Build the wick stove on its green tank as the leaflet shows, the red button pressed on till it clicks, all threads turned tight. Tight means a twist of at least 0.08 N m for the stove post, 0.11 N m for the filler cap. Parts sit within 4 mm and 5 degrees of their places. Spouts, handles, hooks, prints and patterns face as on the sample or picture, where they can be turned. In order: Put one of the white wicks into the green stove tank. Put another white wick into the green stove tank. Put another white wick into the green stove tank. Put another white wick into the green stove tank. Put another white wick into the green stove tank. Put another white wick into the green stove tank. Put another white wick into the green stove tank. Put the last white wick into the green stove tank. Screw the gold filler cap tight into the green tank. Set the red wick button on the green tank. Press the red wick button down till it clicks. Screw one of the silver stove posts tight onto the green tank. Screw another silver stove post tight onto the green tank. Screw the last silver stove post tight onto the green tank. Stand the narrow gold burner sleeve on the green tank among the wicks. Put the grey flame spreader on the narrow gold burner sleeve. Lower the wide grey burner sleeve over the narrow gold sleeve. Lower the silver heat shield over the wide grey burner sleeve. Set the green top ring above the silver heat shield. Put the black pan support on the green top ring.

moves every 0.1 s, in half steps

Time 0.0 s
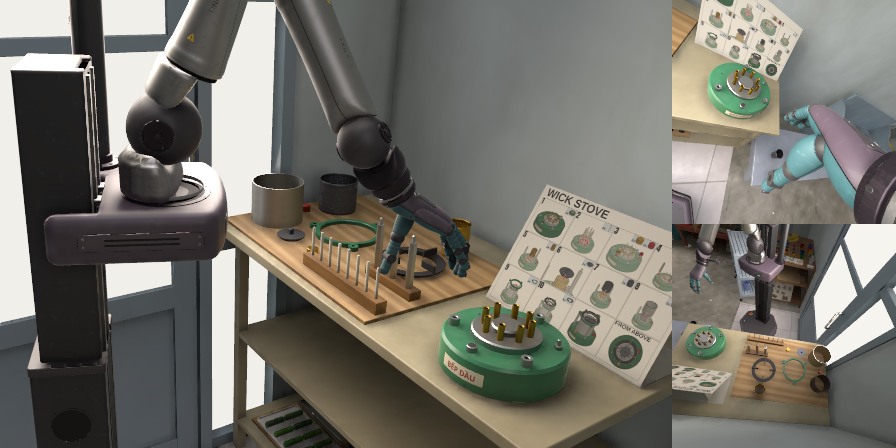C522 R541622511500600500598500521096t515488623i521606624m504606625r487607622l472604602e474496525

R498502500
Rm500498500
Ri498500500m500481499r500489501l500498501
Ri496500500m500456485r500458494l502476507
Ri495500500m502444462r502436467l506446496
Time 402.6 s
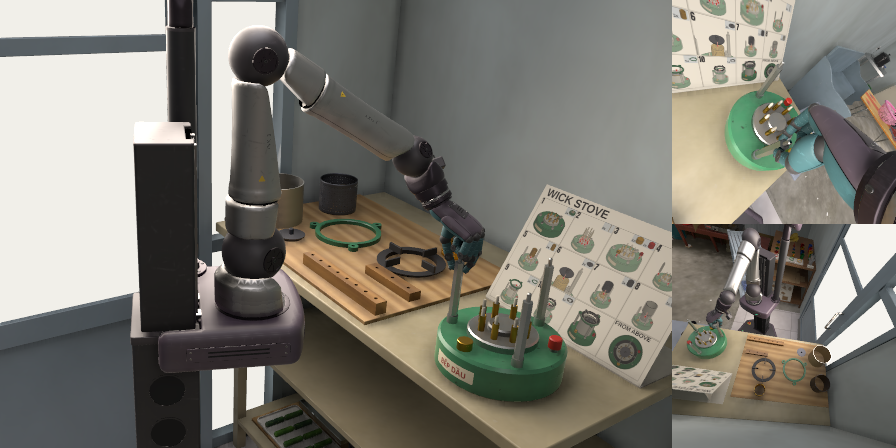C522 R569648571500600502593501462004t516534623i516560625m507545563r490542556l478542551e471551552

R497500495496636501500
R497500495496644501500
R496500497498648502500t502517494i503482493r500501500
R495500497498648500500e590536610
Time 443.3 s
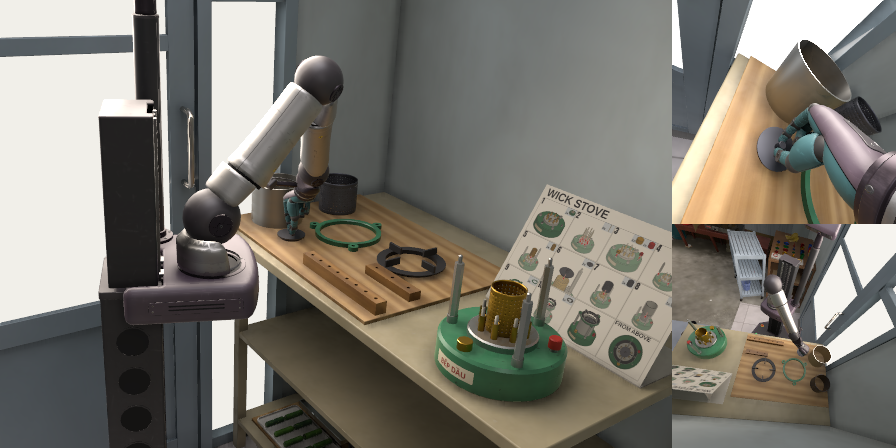C522 R482687703499600504468496595001t515535624i516559625m506544570r490540562l479539556e496572617

Rm500500497l501501498
Rt500505499m500500497r500500497l500500498
Rm500500497l500501498
R498498498
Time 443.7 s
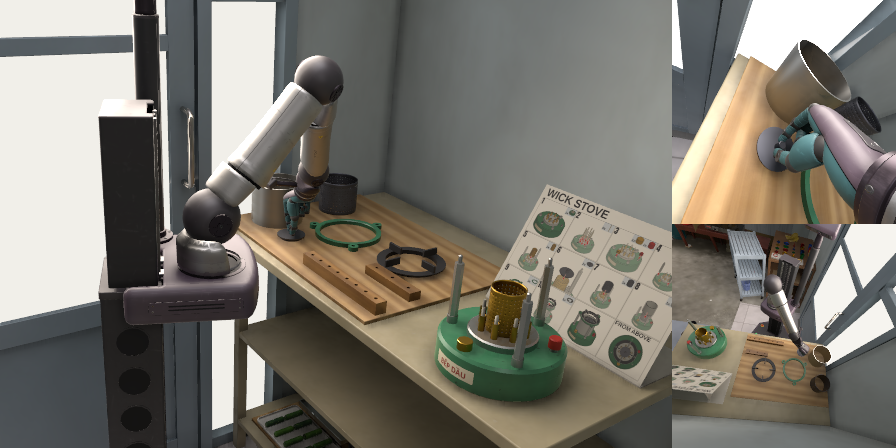C522 R482687703499600504468496595002t515534624i516559625m506544567r490540559l479540554e496571617

R500484498500502500500m500500498r499501499l500501499
R503468494500504500500e461470490
R520450483500510500500
R539440467500516500500
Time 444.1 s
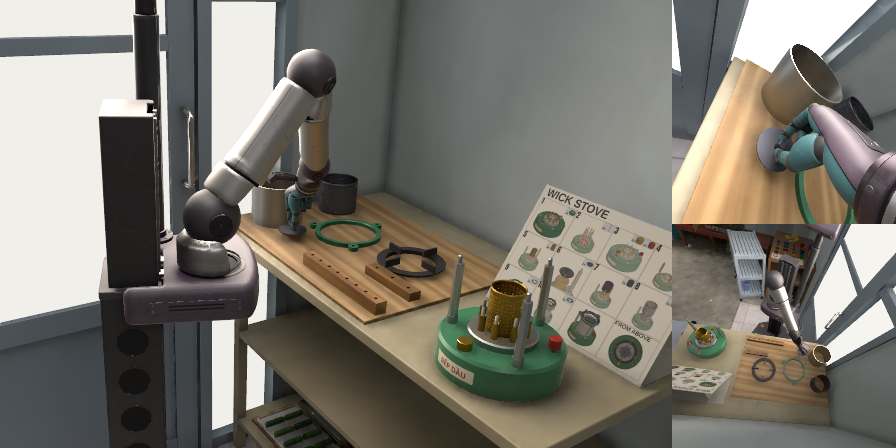C522 R483682701499600504471496596002t515534624i516559625m507544565r490541559l479541553e492568615

R569442448500522500500t501507498i501493498r500501499
R593450430500528500500t501509497i501492497m500501499r500501498l500501499
R605460419500530500500t501510497i501490497m500501498
R611466412500532500500t501512496i501489496r500501498l500501499
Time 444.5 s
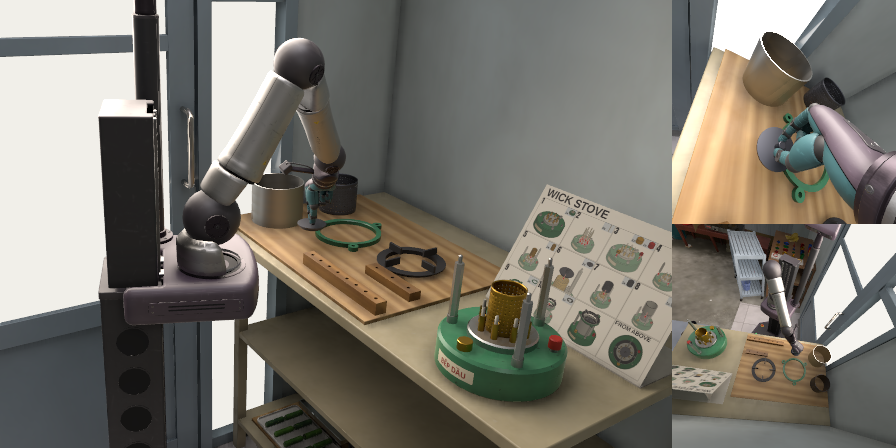C522 R497674691499600504485496599002t515534624i516558625m507545564r490542557l478542552e486562605

R611468410500532500500t502513496i502488496l500500499
R612470408500532500500i502487495m500500499r500501499
R610470405498532500500
R609470403498532500500
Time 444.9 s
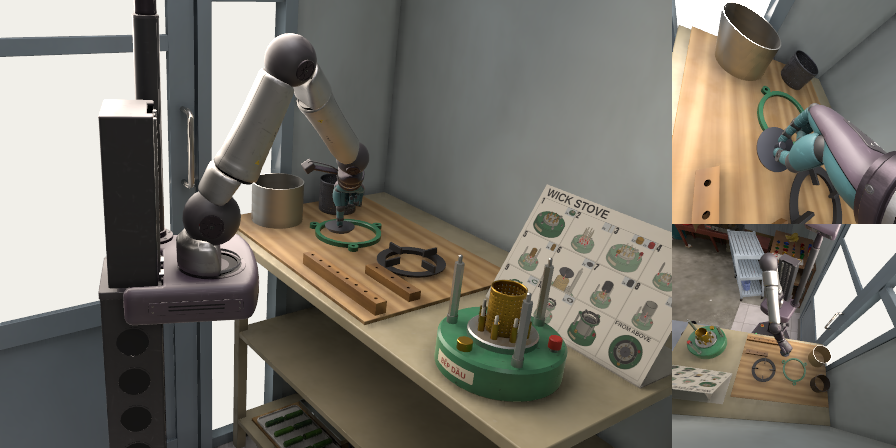C522 R515669677500600504503496600002t515534624i516558625m507545563r490543556l478542551e482559596

R607468401500532500500
R605468398500532498500e470486474
R604468396500532498500e472488478
R600468395500532500500
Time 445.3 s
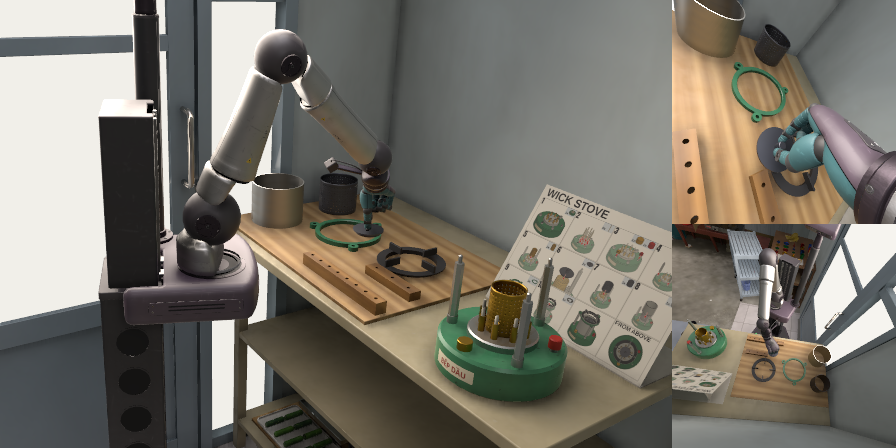C522 R530664663501600504518496598002t515534624i516558625m507545563r490543556l478542551e477557591

R596468392500532500500
R594468392500532500500
R593468388498532500500
R591468387498532500500
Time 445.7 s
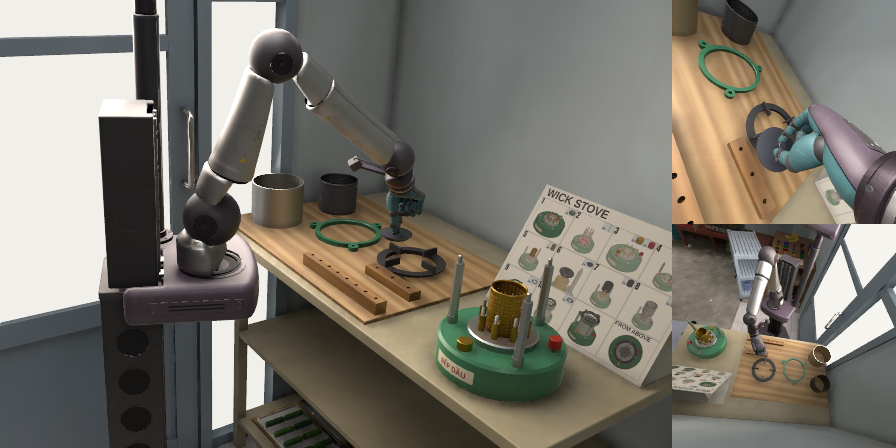C522 R548659644501600504537496593002t516534624i516558625m507545563r490543556l478542551e475556588

R588468385498532500500
R584466382500532500500
R582466381500532500500
R579466379500534500500
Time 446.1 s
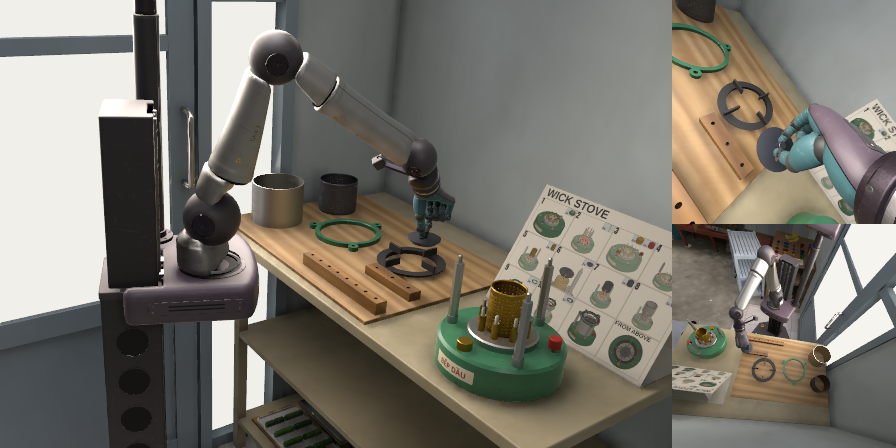C522 R561653626501600503553496585002t516534624i516558625m507545563r490543556l478542551e476556585

R577468376500534498500
R573468376500532498500
R570466373500532500500
R566466370498532500500
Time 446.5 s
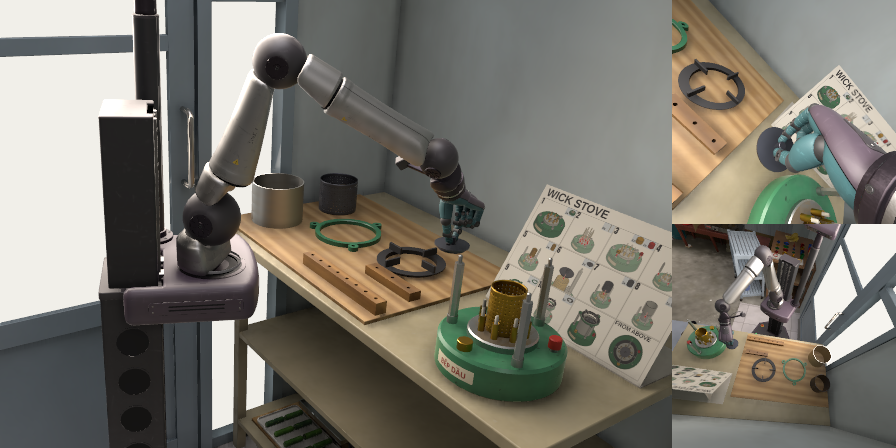C522 R573648606502600503567496574002t516534624i516558625m507545563r490543556l478542551e478557582

R562466369498532500500
R558466369500532500500
R556466368500532500500
R553466366500532500500
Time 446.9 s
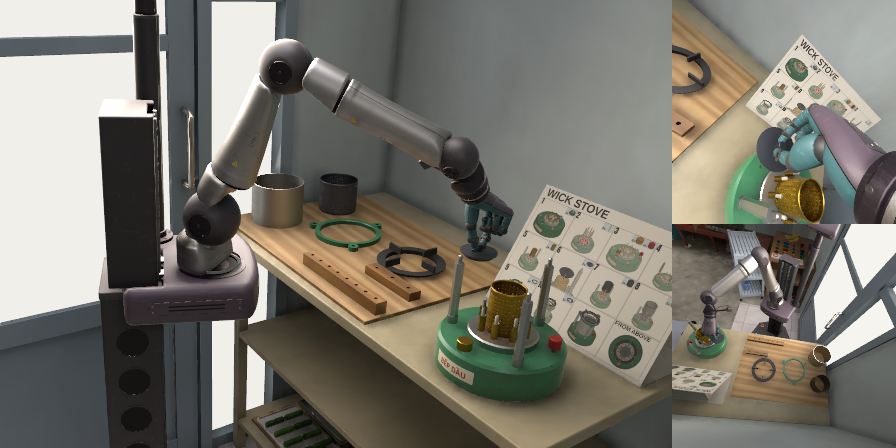C522 R583642586502600503579496561002t516534624i516558625m507545563r490543556l478542551e481559578

R549468365500532500500
R544472366498532498500
R538486379498530498500
R532504398498526500500
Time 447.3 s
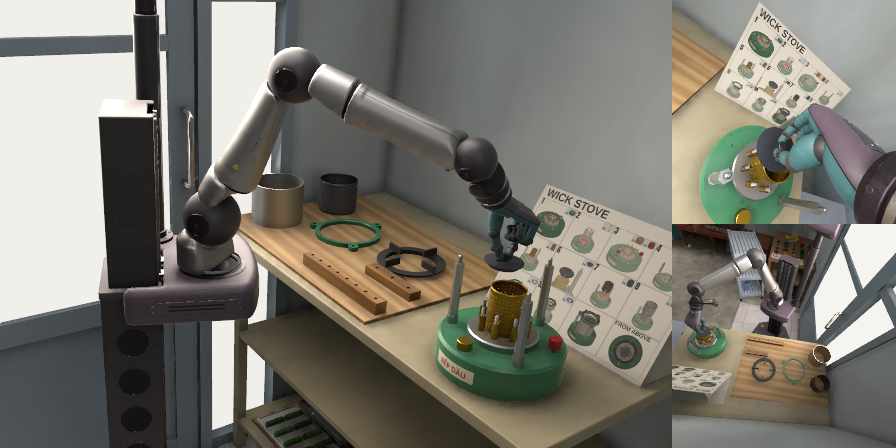C522 R590638567503600502588496548002t516534624i516558625m507545563r490543556l478542551e485562574

R522520431500518500500
R512530461500512500500
R503526482
hold
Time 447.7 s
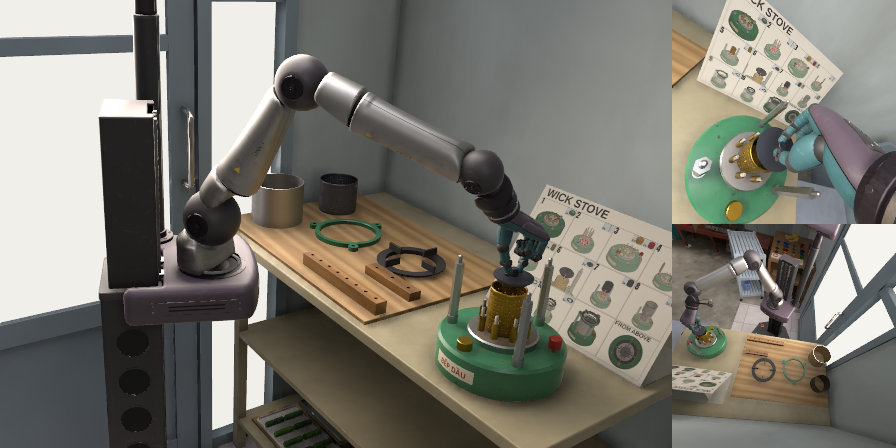C522 R593642558503600502591496540002t516534624i516558625m507545563r490543556l478542551e488564571

hold
hold
Rt500509497i501492497
Rt500506499i500496499
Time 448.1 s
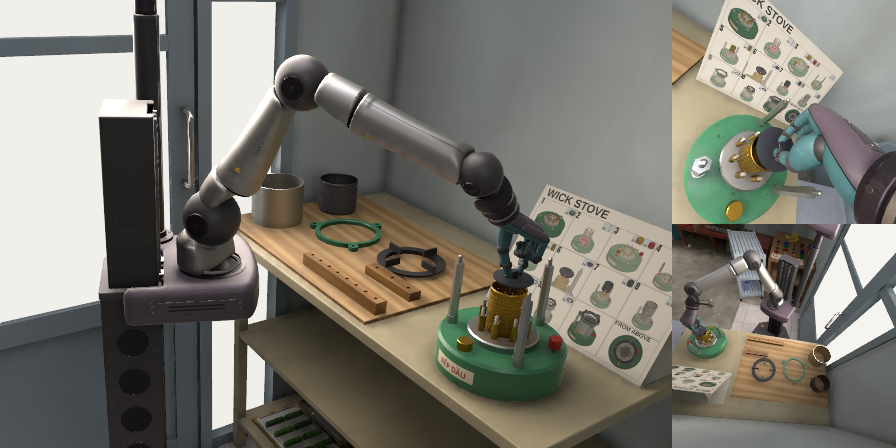C522 R593643558503600502592496540002t515534624i516558625m507545563r490543556l478542551e489565571

R498500502i501496499m500500501r500500501
Rl501500501
Rt501505498i501494498m500499502
hold
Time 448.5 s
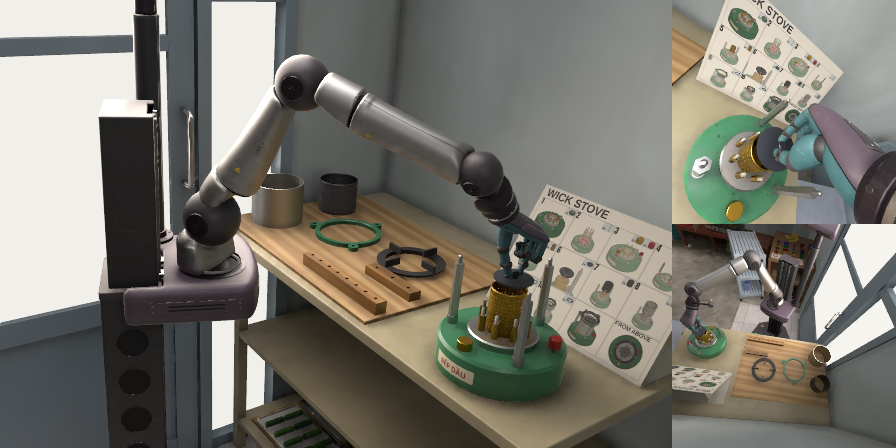C522 R593643558503600502592496540002t515534624i516559625m507544564r490543557l478542552e489564571

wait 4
R498500502
hold
hold
R495508503502500502500
R495516503503500505500
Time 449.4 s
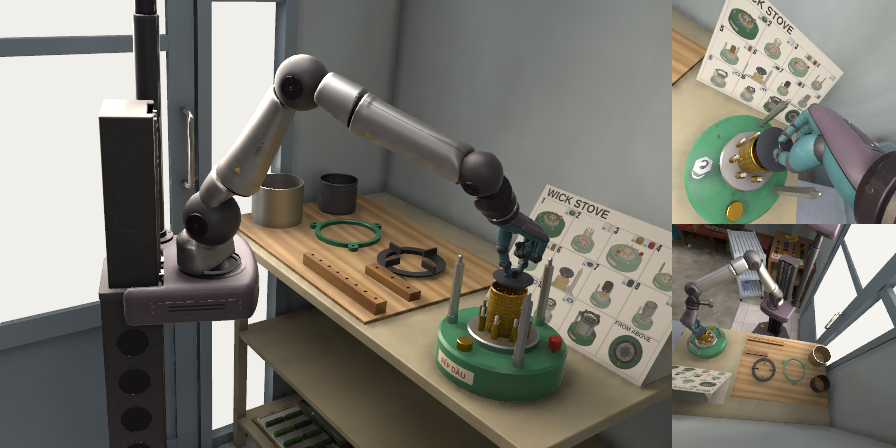C522 R593643559503600502592496540002t515534624i516559625m507544565r490543557l479542552e489564571

R495524503
R498524502501500504500
R498524502
R498520502
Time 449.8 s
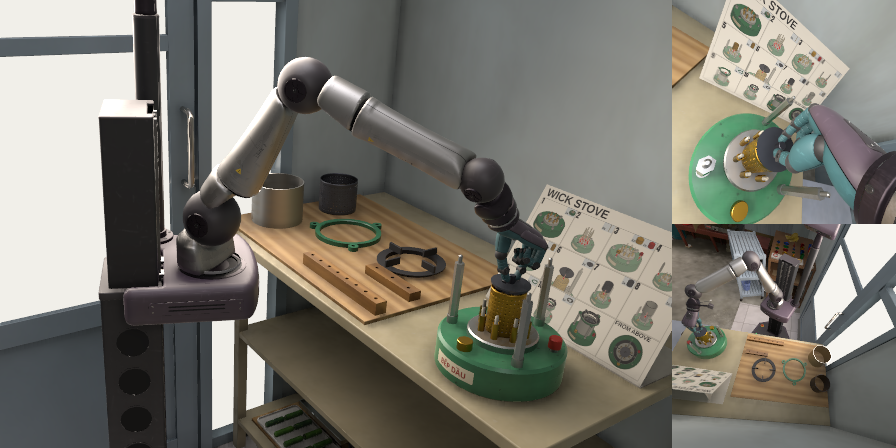C522 R593646559501600503592498540002t515534624i516559625m507544565r490543557l479542552e490566571

hold
hold
R498502500
hold
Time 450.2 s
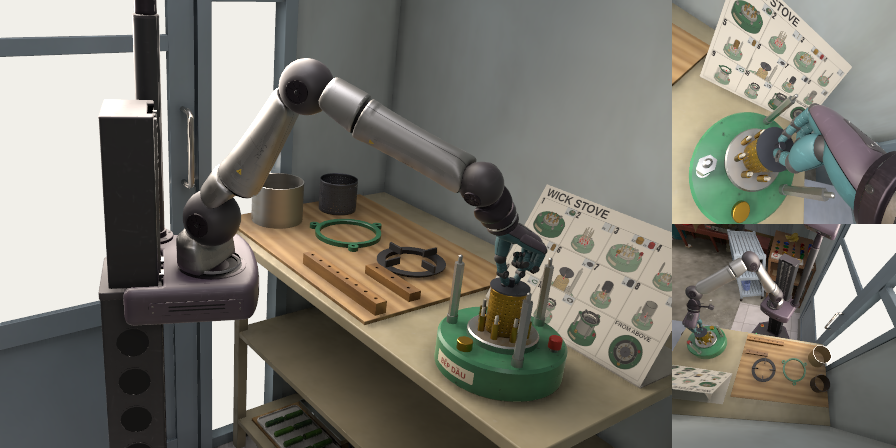C522 R592648559500600503592499540003t515534624i516558625m507544565r490543557l479542552e491566571

hold
Rt500503499i500498499
Rt500501500i500501500
R498498500t500498500i500502500
R498494500t500496500i500504500
R498480500t500494500i499506500m500500502r500500502l500499502
